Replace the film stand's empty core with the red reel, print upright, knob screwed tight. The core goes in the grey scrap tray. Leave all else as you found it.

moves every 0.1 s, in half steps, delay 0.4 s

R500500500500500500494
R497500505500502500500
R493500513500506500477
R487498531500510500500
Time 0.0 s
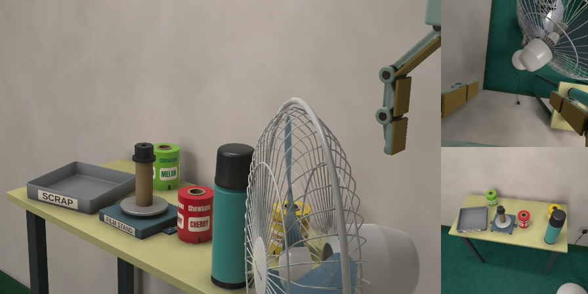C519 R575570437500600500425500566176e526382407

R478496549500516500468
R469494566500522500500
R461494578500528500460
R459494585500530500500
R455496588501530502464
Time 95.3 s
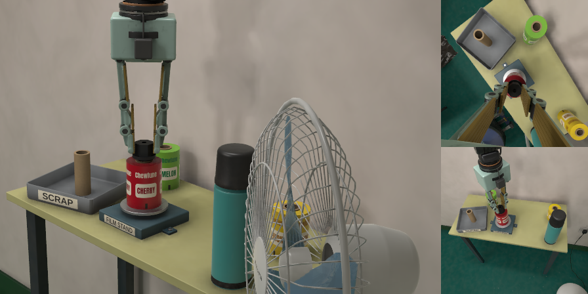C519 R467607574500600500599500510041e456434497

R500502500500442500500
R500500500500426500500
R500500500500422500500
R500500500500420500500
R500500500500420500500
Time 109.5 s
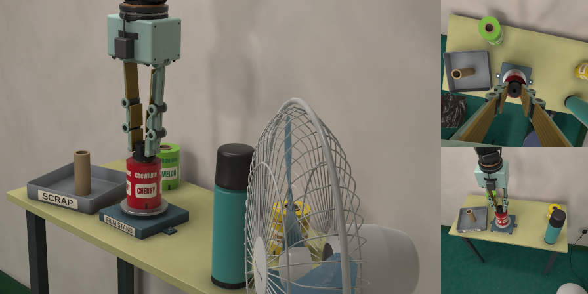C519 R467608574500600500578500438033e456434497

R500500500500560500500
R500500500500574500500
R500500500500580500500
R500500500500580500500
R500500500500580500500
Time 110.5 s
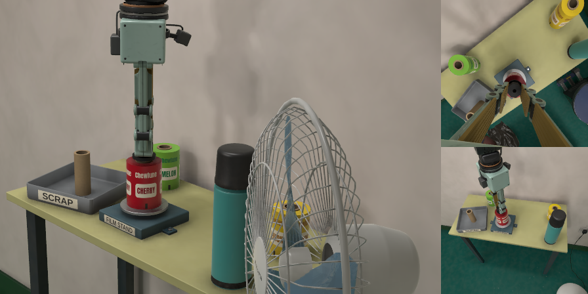C519 R467608574500600500499500400033e456434497

R500500500500580500500
R500500500500580500500
R500500500500580500500
R500500500500580500500
R500500500500580500500
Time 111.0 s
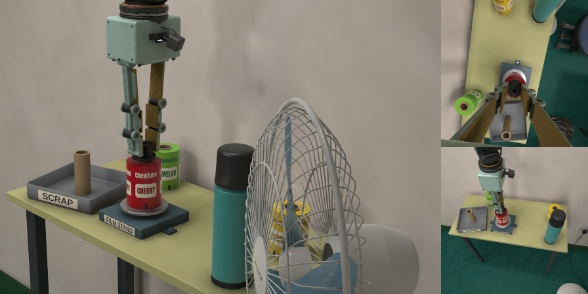C519 R467608574500600500431500428033e456434497

R500500500500580500500
R500500500500580500500
R500500500500580500500
R500500500500580500500
R500500500500580500500
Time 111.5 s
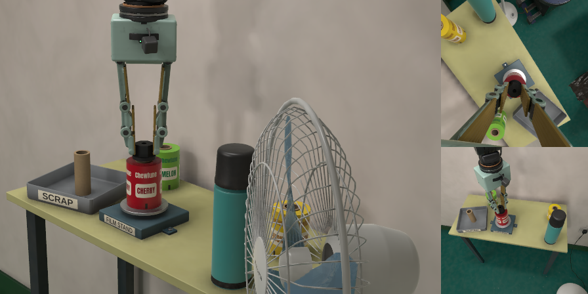C519 R467608574500600500400500496033e456434497

R500500500500580500500
R500500500500580500500
R500500500500580500500
R500500500500580500500
R500500500500580500500
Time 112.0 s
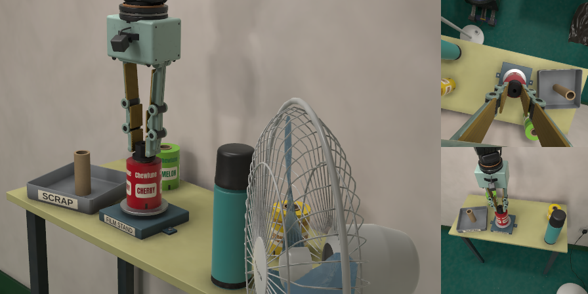C519 R467608574500600500425500566033e456434497

R500500500500580500500
R500500500500580500500
R500500500500580500500
R500500500500580500500
R500500500500580500500
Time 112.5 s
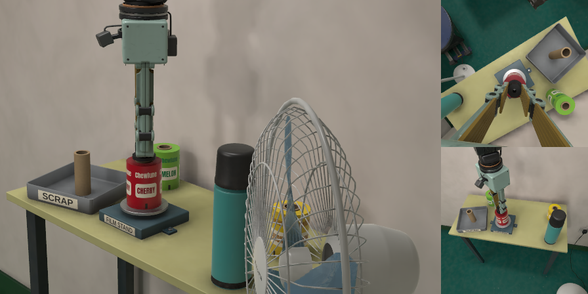C519 R467608574500600500491500600033e456435497

R498500501500580500500
R498500501500580500500
R500500500500580500500
R500500500500580500500
R500500500500570500500
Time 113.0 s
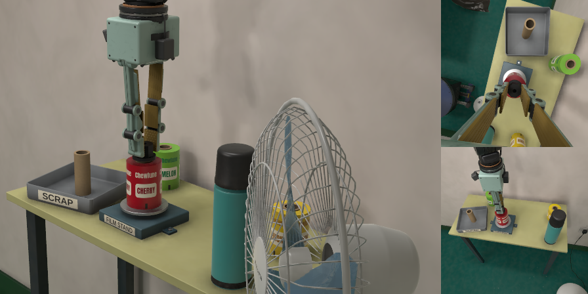C519 R467608574500600500563500578033e456435497

R500500500500540500500
hold
hold
R500500500500500500513
hold
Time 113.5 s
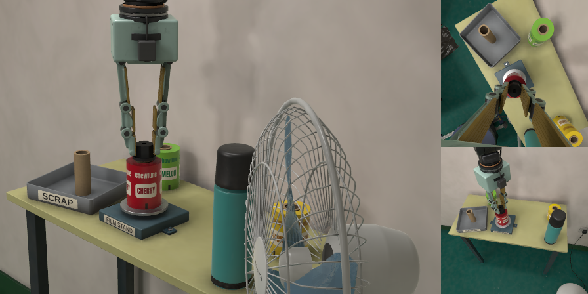C519 R467608574500600500599500516033e456435497

hold
hold
hold
hold
hold
